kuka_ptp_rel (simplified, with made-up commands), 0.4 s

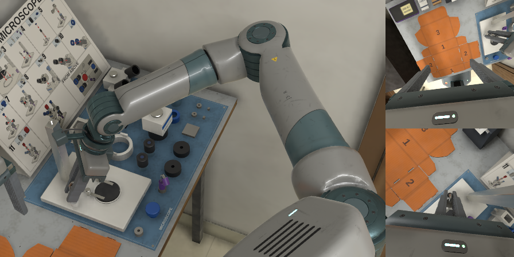R joints 87 49 -102 104 82 -52 6, 659 -206 867, 26 33 -91, 78 -63 0, 14. L joints 98 18 -78 94 -81 104 -102, 589 32 1092, 0 0 -100, 0 -100 0, 128. Torso joints 690. Base. Camera 31 258 1969, 35 -54 -77, -84 -55 0

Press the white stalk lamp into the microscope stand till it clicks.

R: PTP_REL {A1 -0.75, A2 -0.18, A3 -0.03, A4 -0.50, A5 -0.42, A6 0.49, A7 -0.20}
R: GRIP(0.4)
L: PTP_REL {A1 -0.02, A2 -0.04, A3 -0.02, A4 -0.13, A5 -0.03, A6 0.00, A7 -0.10}
